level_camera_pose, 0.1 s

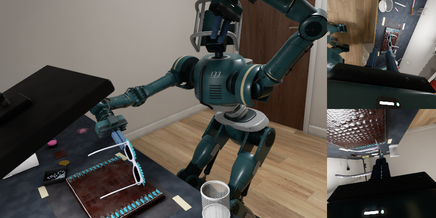R -196 471 860, 51 51 -69, 79 4 61, 4. L 170 134 937, -38 87 -32, -73 -49 -47, 26. Camera 1372, -4 37 93, 99 11 0
R451618465551551431579504561004 L542534484462587468427451453026

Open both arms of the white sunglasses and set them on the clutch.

R450621466551551431579504561000
